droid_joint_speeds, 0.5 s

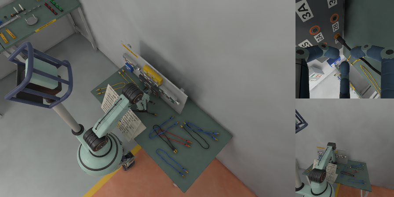R joints 0 51 119 134 54 60, 535 143 845, 60 58 -55, -80 38 -47, 23, tips 0 -19 132, 17 10 133, -17 10 133. Torso joints 304. Base. Camera 63 -427 2278, 28 32 -90, 72 -69 -2

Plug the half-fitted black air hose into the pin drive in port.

[0.07, -0.19, -0.09, -0.90, -0.55, -0.38, 0.84, 0.000, 0.000, 0.000, 0.000, 0.000, 0.000, 0.000, 0.000, 0.000, 0.000, 0.000, 0.000, 0.000]
